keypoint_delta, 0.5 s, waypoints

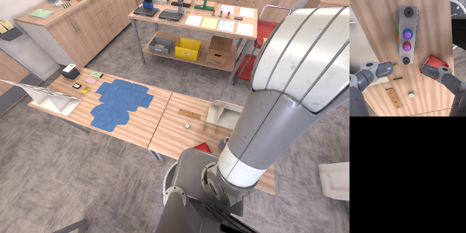R 413 674 213, -1 100 -1, -63 -1 -78, 50, tips 0 -38 159, 30 124 157, 0 35 161, -30 125 156. Base. Camera 1721, 0 88 48, 100 0 0

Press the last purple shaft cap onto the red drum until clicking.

done
